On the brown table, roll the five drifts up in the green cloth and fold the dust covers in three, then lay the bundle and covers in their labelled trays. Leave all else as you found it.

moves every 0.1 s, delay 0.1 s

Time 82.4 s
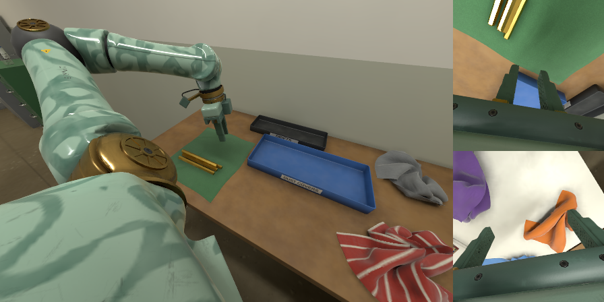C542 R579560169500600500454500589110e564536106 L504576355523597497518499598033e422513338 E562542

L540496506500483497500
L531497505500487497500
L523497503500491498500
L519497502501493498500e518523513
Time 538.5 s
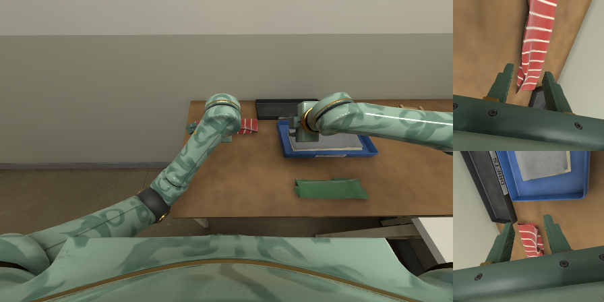C558 R561602342500582557500557418044e625548280 L501603342500582557500443582044e455601274 E500558

hold
R497501501 L497501500
R494504502501500500500 L493504501501500500500
R489508504503500500500 L488508503502500500500
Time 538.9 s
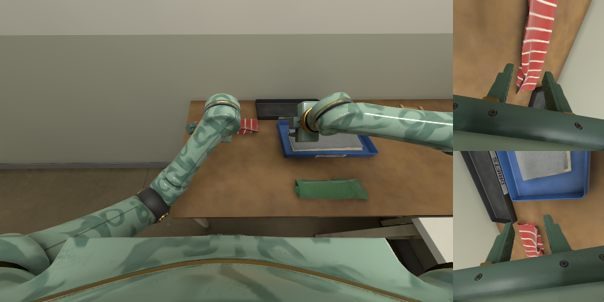C558 R560603343500582557500557418044e624548280 L500603343499582557500443582044e454601274 E500558

R484512507504500500500 L482512505503500500500
R479516509504500500500 L477516506504500500500
R475518510505499500500 L473519507505500500500
R474519511506499500500 L472519507505500500500
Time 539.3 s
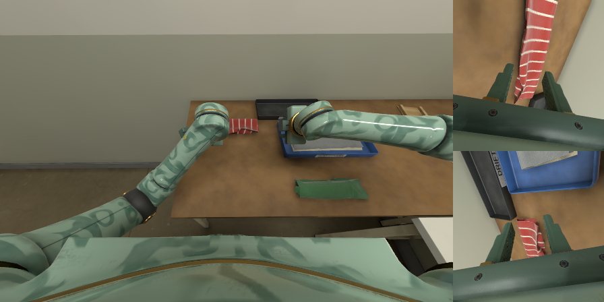C558 R554608346500579561500561421044e619553285 L493608345499579561500439579044e443602274 E500558

R474519511506500500500 L472519507505500499500
R474519510505500500500 L472519507506501499500
R475519510505500500500 L472518507505501500500
R478516509505500500500 L475516506504500500500
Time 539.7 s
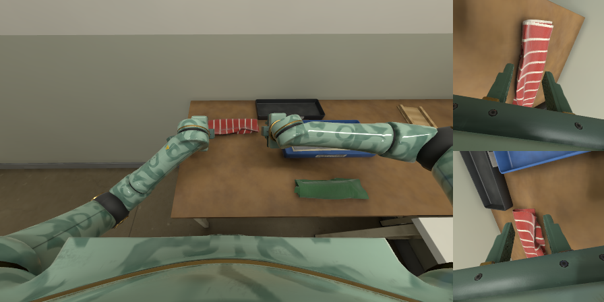C558 R542617351500574567500567426044e609562291 L481617348500574568500432574044e425602271 E500558

R482513507504500500500 L480513505504500500500
R487509505503499500500e487505506 L487509503503500500500
R492505503 L492506502
R497501501501500500500 L496502501
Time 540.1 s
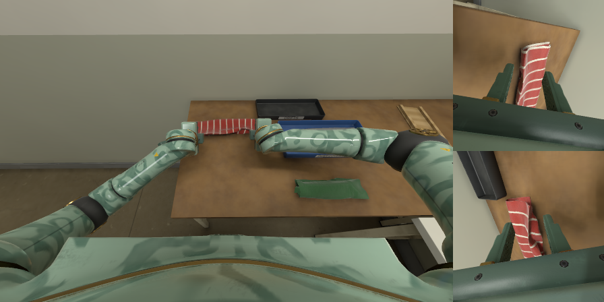C558 R534623354500570571500571430044e601567294 L472623351500570572500428570044e415600268 E500558

hold
hold
hold
R500500501498500500500 L500500500499500500500
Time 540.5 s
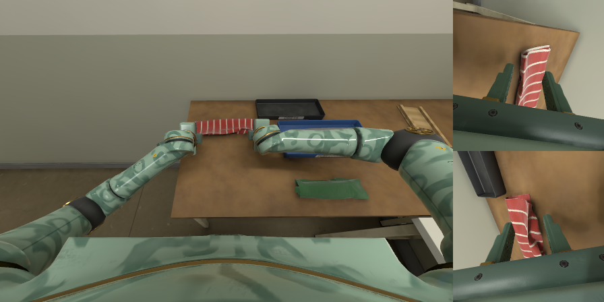C558 R533623355500569572500572431044e600567295 L471624351500570572500428570044e414600268 E500558

R500501503496500500500 L500501501497500500500
R501501505493500500500 L500501502493500500500
R501501507489500500500 L500501504489500500500e508495514
R501501509486500500500 L500501505486500500500
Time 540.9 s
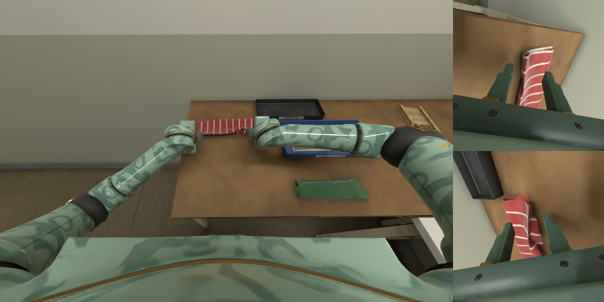C558 R533624357500575566500566425044e599566296 L471624352500575566500434575044e415600269 E500558

R500502510484500500500 L500502505484500500500
R501501510484500500500 L500501506484500500500
R501500510484500500500 L500501506484500500500
R501500510483501500500 L500501505483499500500
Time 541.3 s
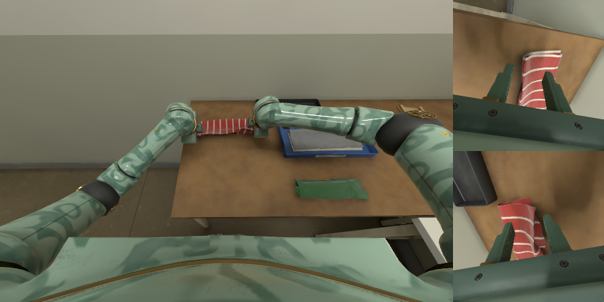C558 R534625361500589546501546411044e595561300 L471625355500589546500454589044e421597277 E500558

R500500509483501500500 L500500505483499500500
R500500508485500500500 L500499504486500500500
R501499507488500500500 L501499503489500500500
R500499504492500500500 L500499502492500500500
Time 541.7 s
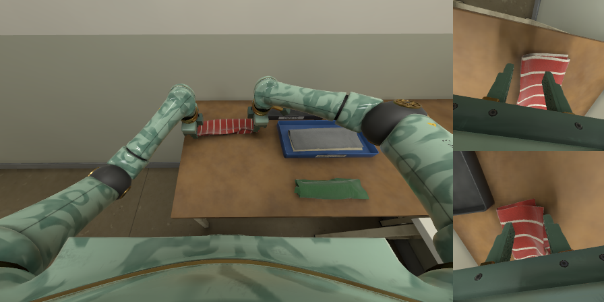C558 R534625365500597523500523403044e587558304 L471626357500597524500476597044e429592286 E500558

R500499502496500500500 L500499501495500500500
R500499501498500500500
hold
L500500500500500500500
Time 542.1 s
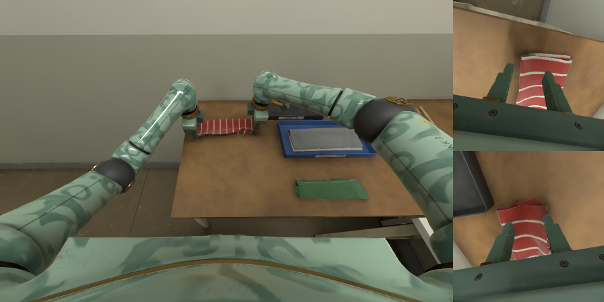C558 R534625366500599517500517401044e583557306 L471626357500598518500482598044e431590289 E500558

hold
L500499499
hold
R500500499501500500497 L500499499500500500497
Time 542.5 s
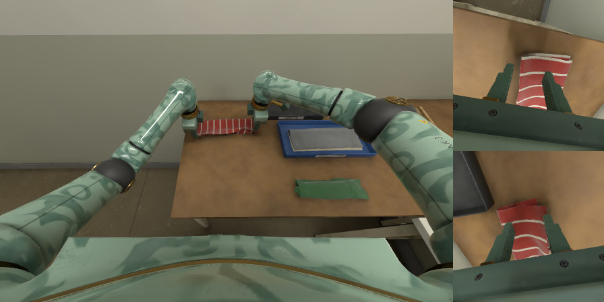C558 R534625366500599517500517401044e583557306 L471626357500598518500482598044e431590289 E500558

R500500498502500500500 L500500499501500500497
R501500497503500500496 L500500499503500500500
R501501495505500500500 L499501498506500500500
R501501492508500500495 L499501496508500500495
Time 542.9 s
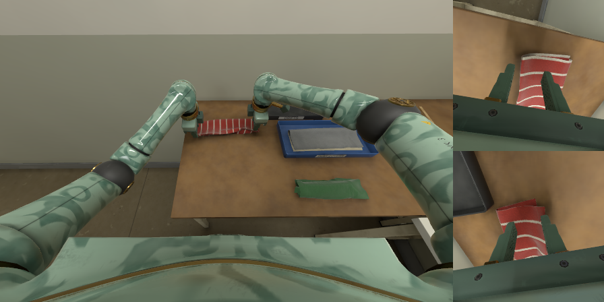C558 R534626366500598521500521402037e585557305 L471626357500598521500479598041e431590288 E500558

R500502489511500500500 L500501495511500500500
R501502488512500500496 L500501495512500500497
R501503490511500499500 L500503496511500500500
R500505494509500500500 L500505498509500500500
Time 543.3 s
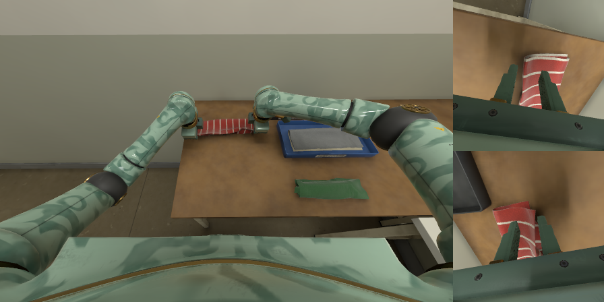C558 R534626361500593537500537407028e592559302 L471627355500593536500464593033e426594282 E500558

R500507498505500500500 L500508501
R501508501 L500509503
R499508503 L500508503
R500506503 L500506503501500500500
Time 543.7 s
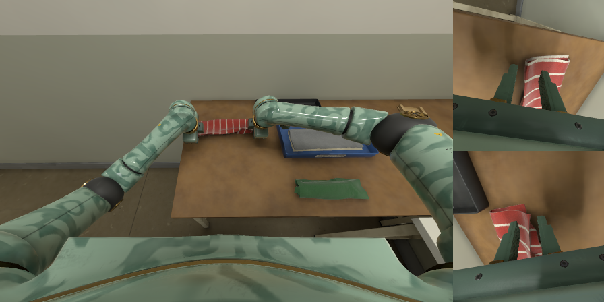C558 R534630361500591542500542409028e593562301 L471630356500591542500458591033e424596279 E500558

R500504501 L500504502
R500502500
R500501500
hold
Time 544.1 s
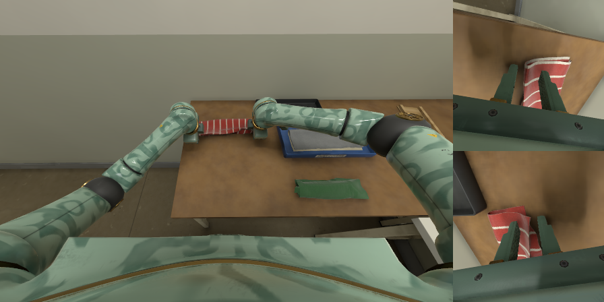C558 R534632362501591542500542409028e592563301 L471632357500590543500457590033e424596279 E500558

hold
hold
R500499500500500500493 L500500500500500500492
R500499501500500500486 L500501500500500500484
R500500501 L500501501
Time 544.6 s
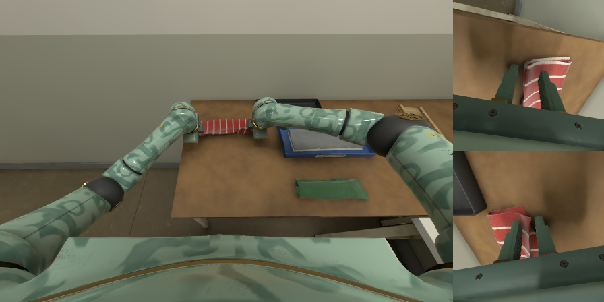C558 R534632362501591542500542409014e592563301 L471632357500591543500457591017e424596279 E500558

R500500500501500500495 L500500501500500500492
R500500500 L500500500
R500500500500500500495 L500500500500500500495
hold
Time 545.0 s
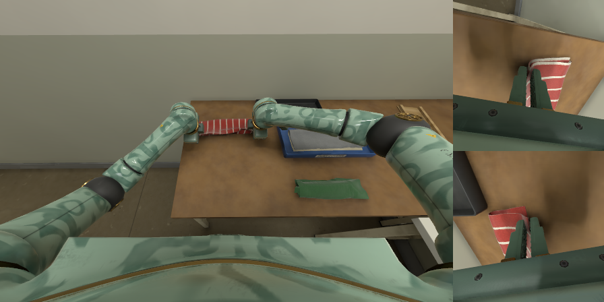C558 R534632362501590543500543410003e592563301 L471633357500591542500458591002e424596280 E500558

R500500501 L500500501
R500499501
L500499500
R500498499e501496501
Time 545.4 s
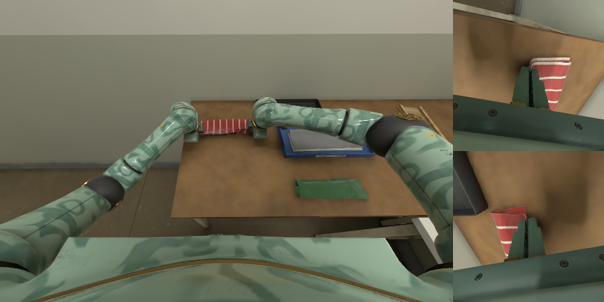C558 R534632363501590543500543410003e592563301 L471633358500591542500458591002e424596280 E500558

L500498500
hold
hold
hold
R500497500499500500500 L500497500499500500500
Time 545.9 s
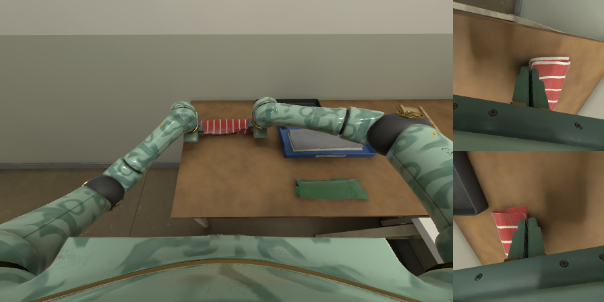C558 R534632362501590543500543410003e592562301 L471632358500591542500458591002e424596280 E500558

R500493501498500500500 L500493501498500500500
R500487502496500500500 L500487503496500500500
R500482502494500501500 L500482504494500500500
R500478503492500501500 L500478504492500500500
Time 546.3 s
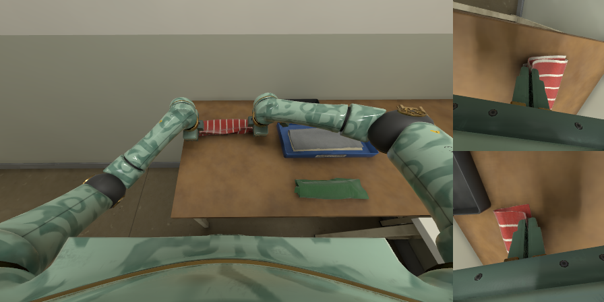C558 R534629363500592540500540408003e592560302 L471629358500592539500461592002e425594282 E500558

R501475503491500500500 L500475505492500500500
R500472502492500500500 L500472505492500500500
R500469501492500500500 L500469504492500500500
R500466500493500500500 L500465503493500500500
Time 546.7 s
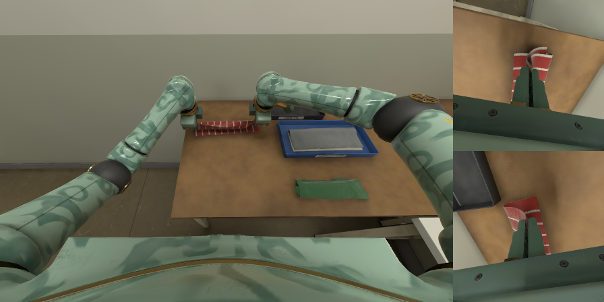C558 R534618364500596528500528404003e591554304 L471619360500596528500472596002e430589289 E500558

R500463500494500500500 L500462503494500501500
R500461499494500500500 L500462502495500501500e499472521
R500461497494500500500 L500461500495500500500e487464522
R500462493495500500500 L500462497495500499500e480458521
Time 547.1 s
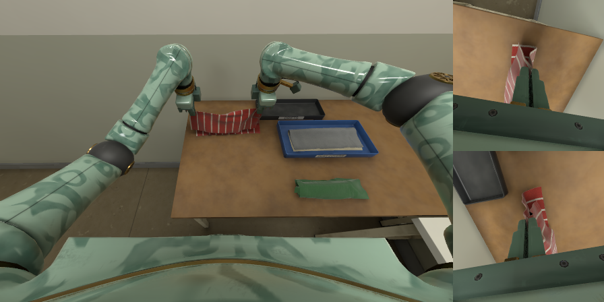C558 R534602364499598519500519402003e589544307 L471602362499598519500481598002e432579298 E500558

R500462490496500499500 L500462493495500499500e478455517
R501464486496500500500 L499464487495500500500e477455513
R500466481496501500500 L500466483496500500500e477456509
R500472474497500500500 L500472476496500499500e476462503
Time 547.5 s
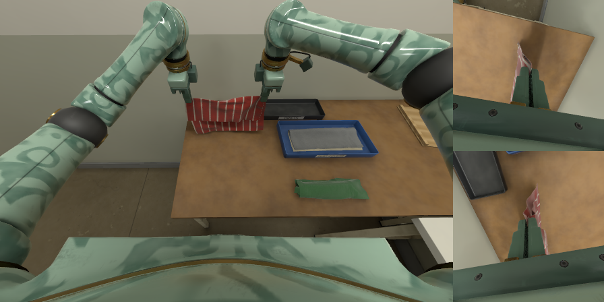C558 R535585360499599512501512401003e590534307 L471586359499599512500488599002e423560306 E500558

R501478469498500500500 L500478469
R501487464 L500487464
R500494462 L500494462498500500500
R500497466 L500497464
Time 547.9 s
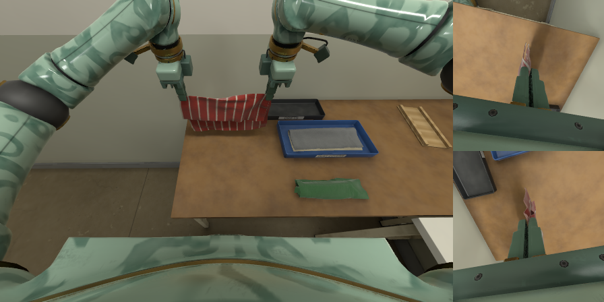C558 R535576347499600510501510400002e596526304 L471576347500599510500490599002e413547305 E500558

R500498470 L501498469
R500499478 L501500478
R500500487499500500500 L501500486
R500500494
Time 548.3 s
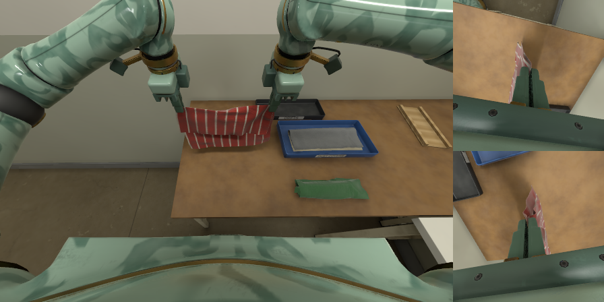C558 R535575334500600510501510400002e601524301 L471575334500600509500491600002e407543303 E500558

L500500498
hold
hold
hold
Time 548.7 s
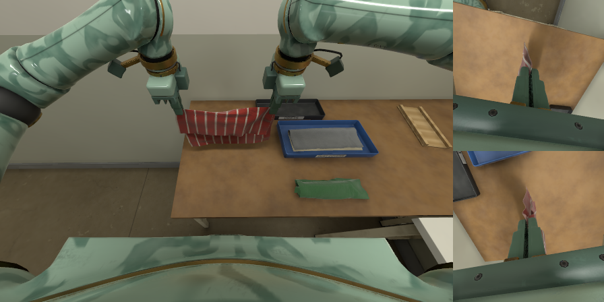C558 R535575332500600509501509400002e602523301 L471575332500600508500492600002e406543303 E500558

hold
hold
hold
hold
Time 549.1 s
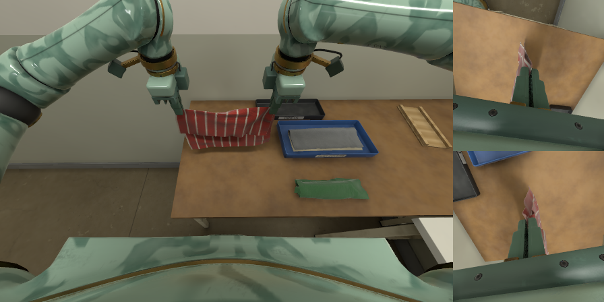C558 R535575332500600509501509400002e602523301 L471575332500600508500492600002e406543303 E500558

hold
hold
hold
hold
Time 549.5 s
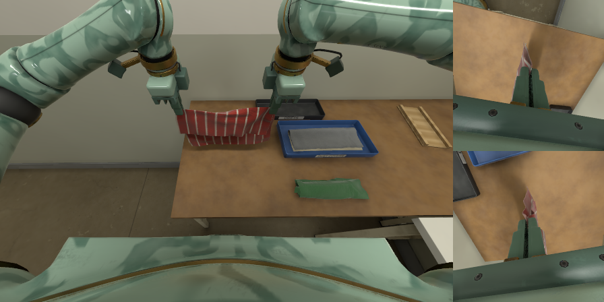C558 R535575332500600509501509400002e602523301 L471575332500600508500492600002e406543303 E500558

hold
hold
hold
hold
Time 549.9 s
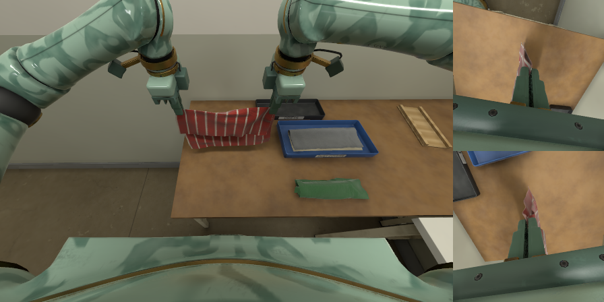C558 R535575332500600509501509400002e602523301 L471575332500600508500492600002e406543303 E500558

hold
hold
hold
hold
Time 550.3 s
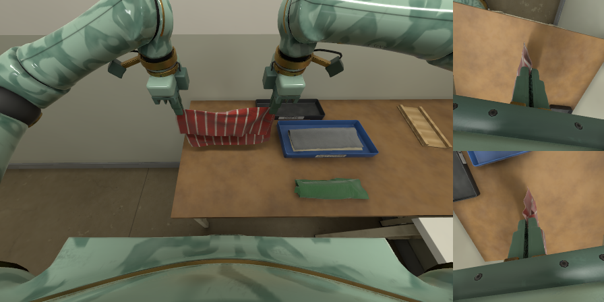C558 R535575332500600509501509400002e602523301 L471575332500600508500492600002e406543303 E500558

hold
hold
hold
hold
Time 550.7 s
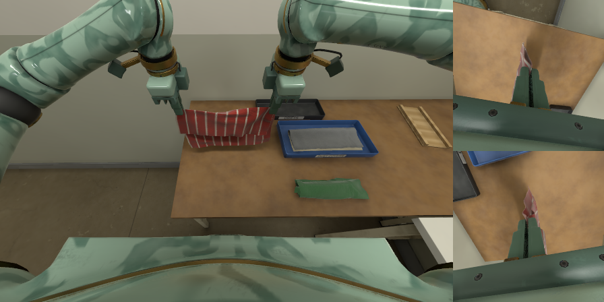C558 R535575332500600509501509400002e602523301 L471575332500600508500492600002e406543303 E500558

hold
hold
R500501496499500500500 L500501495e500504499
R500502491498500500500 L500502490498500500500
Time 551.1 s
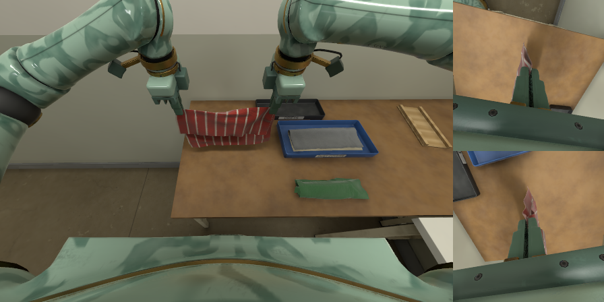C558 R535575332500600509501509400002e602523301 L471575332500600508500492600002e406543303 E500558

R500504482497500500500 L500504482497500500500
R500506474495500500500 L500506474496499500500
R500508468494500500500 L500508467494499500500
R499510464493501500500 L501509464493500500500
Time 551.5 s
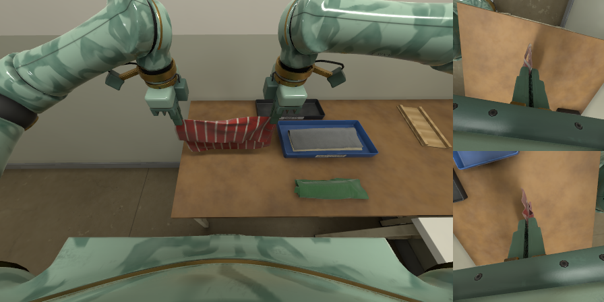C558 R535577324500600503501503400002e603524300 L471578323500600504499496600002e404544302 E500558

R499512464493501500500 L501512464493500500500e495507496
R500514467493500499500 L501514467493500500500e495511496
R500517473493500500500 L500517473492500500500e497513496
R500519480493500500500 L500520480493500500500
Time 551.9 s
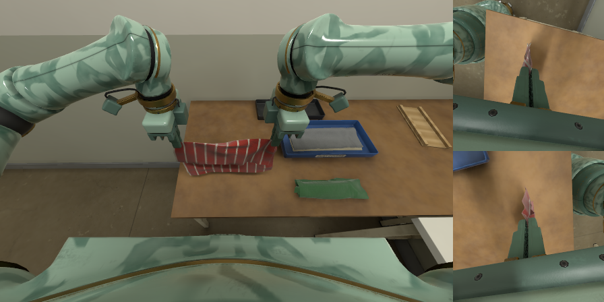C558 R535583309500600493500493400002e605525299 L471584308500600494500506600002e402546300 E500558

R500521489493500500500 L500521488494500500500
R500522496494500500500 L500521496495500500500
R500520504496500500500 L500520504496500500500
R500518510497500500500 L500518510497500500500
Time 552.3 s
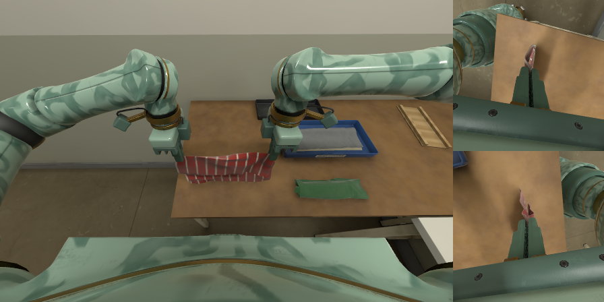C558 R535593305500599484500484401002e605531300 L471593305500599485500515599002e401553298 E500558

R501517515498500500500 L500517515497500500500
R501517519498500500500 L500516519498500500500
R500516520 L500516521498500499500e507516499
R500516520498499500500 L500516521e508516499
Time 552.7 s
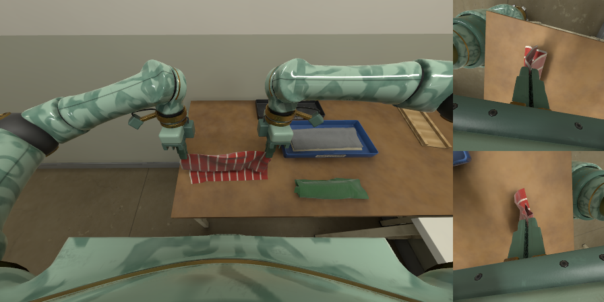C558 R535601312500598480500480402002e603537301 L471601312500598480500520598002e403559298 E500558

R500516520498500500500 L500516520498500500500e510512501
R500515520497500500500 L500515521497500500500e512510502
R500515520497500500500 L500515521497500500500
R500515520497500500500 L499516520497500500500
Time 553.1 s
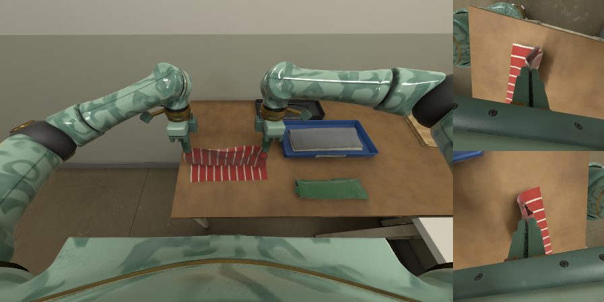C558 R535608322500597475500475403002e599542303 L471608321500597475500525597002e408565298 E500558

R500515518497500500500 L500515519497500500500
R500515517498500500500 L500515519498500500500
R500515516498500500500 L500515518498500500500
R500515514497500500500 L500514517498500500500
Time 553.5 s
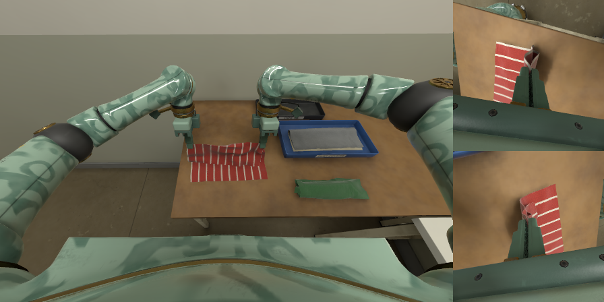C558 R535615330500596470500470404002e593547305 L471615330500596471500529596002e414568299 E500558

R500514513497500500500 L500514517498500500500
R500514513497500500500 L500514517497500500500
R500513512498500500500 L500513515497500500500
R500512511498500500500 L500512514498500500500
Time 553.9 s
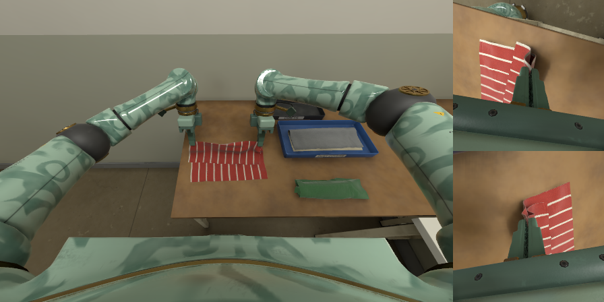C558 R535621336500594465500465406002e586552307 L471622338500594465500535594002e422570301 E500558

R500511510497500500500 L500511513498500500500
R500510509497500500500 L500511512497500500500
R500510508497500500500 L500510512497500500500
R500510508497500500500 L500510511498500500500
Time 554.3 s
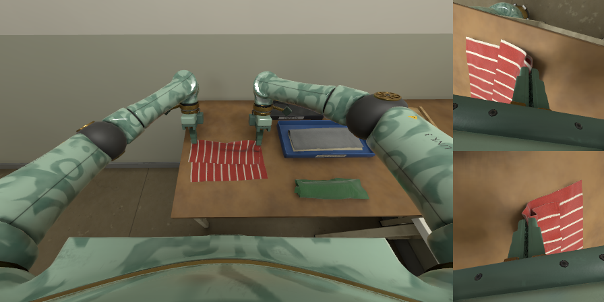C558 R535627341500592461501461408002e579556307 L471627343501592461500539592002e431571303 E500558

R500509507498500500500 L500508510498500500500
R499508506498500499500 L500507507498500500500
R500506505 L500506505499500501500
R500505503499500500500 L500505505499500501500
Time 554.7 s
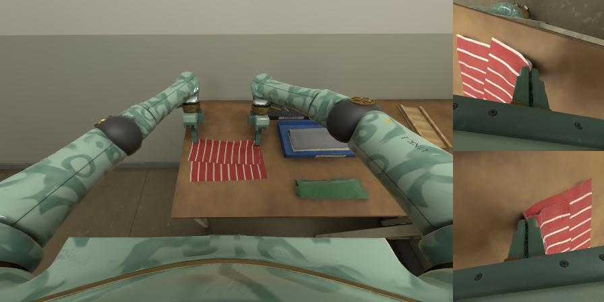C558 R534631344500590457500457410002e569559308 L471631347500590457500543590002e442568305 E500558

R500503502 L500503503499500500500
R500502501 L500502501
hold
hold
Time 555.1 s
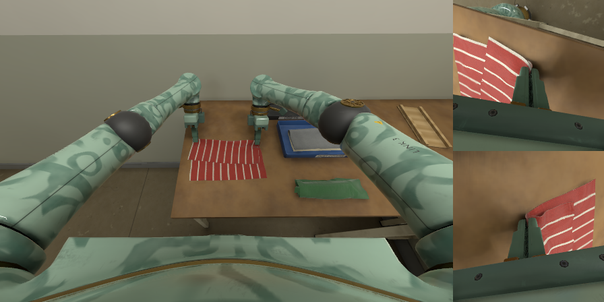C558 R534632345500590456500456410003e565560308 L471633349500590456500544590002e448566306 E500558

R500500499
hold
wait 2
R500500500500500500510
R500500501501500500506
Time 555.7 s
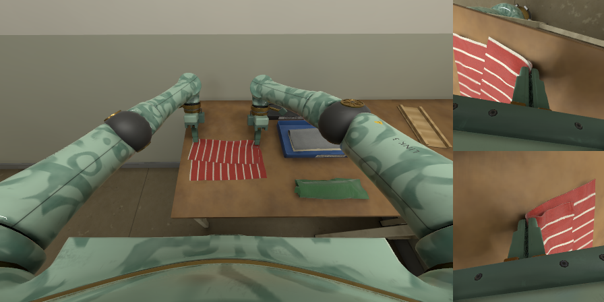C558 R534632345500590456500456410003e565560308 L471633349500590456500544590002e448566306 E500558

R500499501502500500503
R500498503503500500500
R500498505505500500500
R500499508506500500500
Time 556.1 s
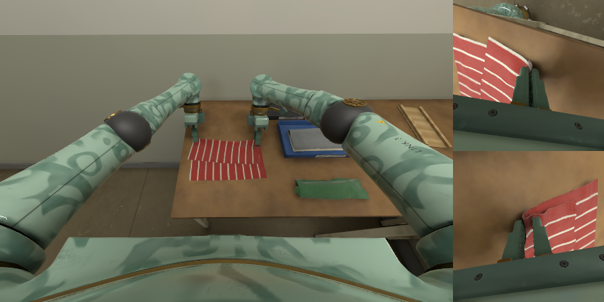C558 R534632346500591459500459409014e566560308 L471633349500590456500544590002e448566306 E500558

R500499511508500500507
R499497512511500501500
R499494511512500501507
R499492504512500500500
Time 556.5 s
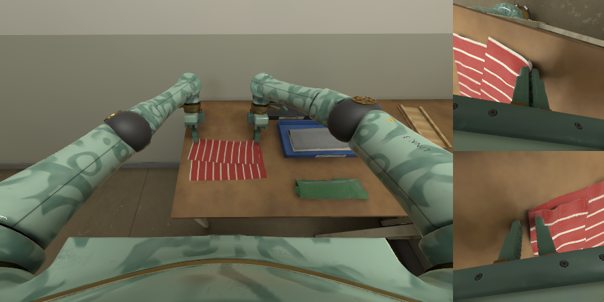C558 R534632350500596471500471404021e571558308 L471633349500590456500544590002e448566306 E500558

R498492496511500500505
R498492491510500500500
R498493489508500500500
R498498488507500500500e517493497
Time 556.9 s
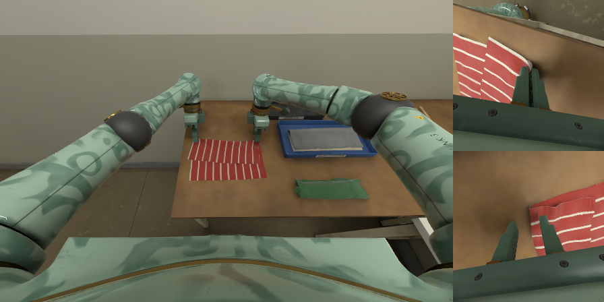C558 R533628350500599488500488401033e582555307 L471633349500590456500544590002e448566306 E500558

R498503487506500500503
R498504488504500500500
R499503490503500500500
R499502493503500500500
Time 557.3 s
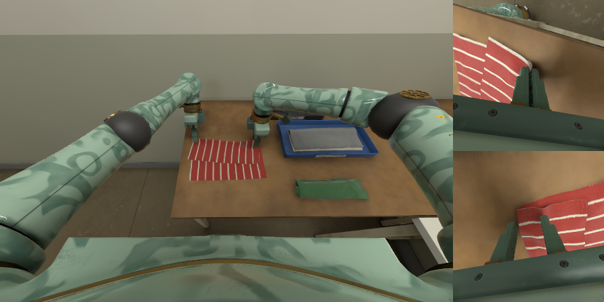C558 R533628345500600497500497400036e588553305 L471633349500590456500544590002e448566306 E500558

R500501496
hold
hold
R500501499
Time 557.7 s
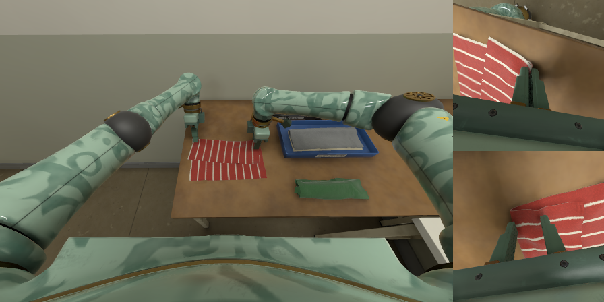C558 R533629343500600500500500400036e590554305 L471633349500590456500544590002e448566306 E500558

R499502499
R500503500
R500505500500500500503
R500506500
